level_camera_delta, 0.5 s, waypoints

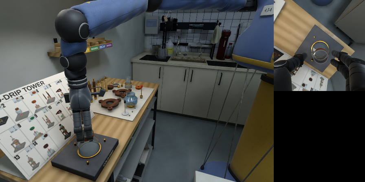R -188 359 452, 2 100 1, 25 0 -97, 74, tips 0 -49 177, 15 48 178, -15 47 178. Base. Camera 492, 0 40 91, 100 -1 0

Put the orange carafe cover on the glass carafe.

R550482668500500500501t500499500i500500500m500501500 B500500500
